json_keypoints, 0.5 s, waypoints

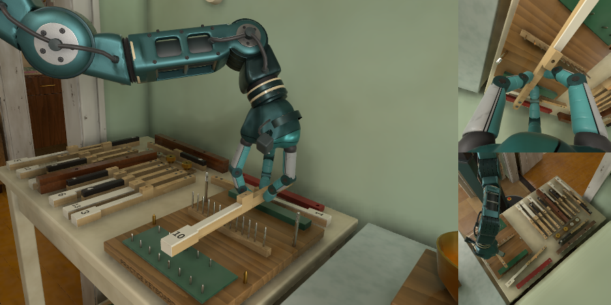R 224 -559 102, 6 2 -100, 61 79 5, 24, tips 0 -11 152, 22 12 153, -22 12 153. Base. Camera -321 -524 358, 94 5 -33, 7 -100 6
{"arm": {"points": [217.4, -561.8, 221.7, 210.8, -576.8, 100.8, 237.6, -542.1, 103.0], "thumb": [0.0, -11.0, 152.5], "index": [21.6, 12.5, 152.9], "middle": [-21.6, 12.5, 152.8]}, "base": [0.0, 0.0, 0.000]}

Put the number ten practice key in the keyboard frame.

{"arm": {"points": [216.4, -562.1, 214.2, 215.2, -570.8, 93.6, 233.1, -547.6, 95.3], "thumb": [0.0, 4.4, 143.8], "index": [18.5, 11.4, 152.1], "middle": [-18.5, 11.4, 152.1]}, "base": [-0.2, 0.0, 0.000]}
